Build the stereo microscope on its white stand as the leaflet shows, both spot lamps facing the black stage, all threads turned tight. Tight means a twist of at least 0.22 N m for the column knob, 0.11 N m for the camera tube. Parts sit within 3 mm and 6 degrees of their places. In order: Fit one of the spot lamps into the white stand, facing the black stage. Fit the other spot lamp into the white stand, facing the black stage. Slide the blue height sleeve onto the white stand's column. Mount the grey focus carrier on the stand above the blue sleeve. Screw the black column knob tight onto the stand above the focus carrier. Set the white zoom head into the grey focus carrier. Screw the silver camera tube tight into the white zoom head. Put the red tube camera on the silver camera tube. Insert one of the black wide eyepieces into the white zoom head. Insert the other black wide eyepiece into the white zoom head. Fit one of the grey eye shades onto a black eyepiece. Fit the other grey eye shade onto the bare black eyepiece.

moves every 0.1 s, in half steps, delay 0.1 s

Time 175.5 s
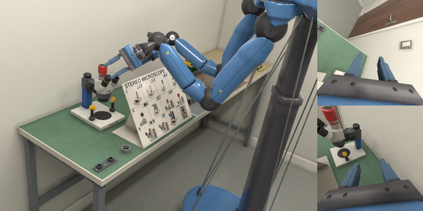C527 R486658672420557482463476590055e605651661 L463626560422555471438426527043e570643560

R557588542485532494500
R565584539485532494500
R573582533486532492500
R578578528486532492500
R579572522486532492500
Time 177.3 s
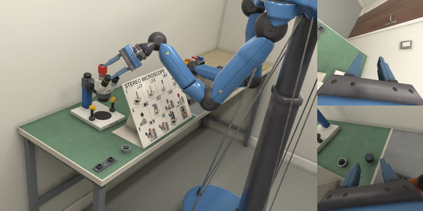C527 R519694686424564508510500599055e637650648 L463626560422555471438426527043e570643560

hold
hold
R484514500498500499500
R468530501
R461534502
R462532502
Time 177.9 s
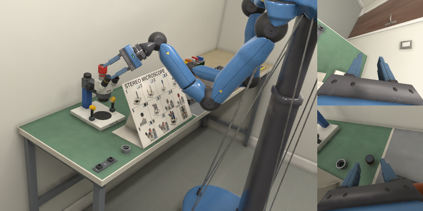C527 R515698686424565507510501599055e631651651 L464626560421555471438426527043e570643560

R467526503
R474522502501500498460
R484514500501500498460
R493506501500500500460
hold
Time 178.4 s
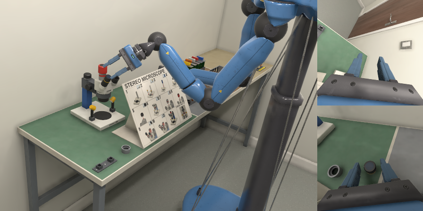C527 R507704686425565508510500599055e625652654 L463626560422555471438426527043e570643560

hold
R500498500500500500460
R500498500500500500470
hold
hold
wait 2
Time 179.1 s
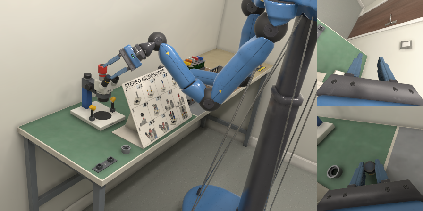C527 R507704686424565508510500599029e625652654 L463626560422555471438426527043e570643560

hold
R500478500
R498452499501498503500
R493426492504492505500
R486406483509484505500
R477392474512476504500
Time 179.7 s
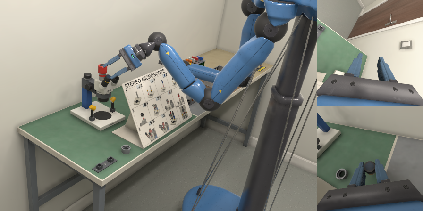C527 R505689685422563505504497600029e626652654 L463626560422555471438426527043e570643560

R471386469513472505500
R469384465515472506500
R469384465514472508500
R470384463514472508500
R468388458514472508500
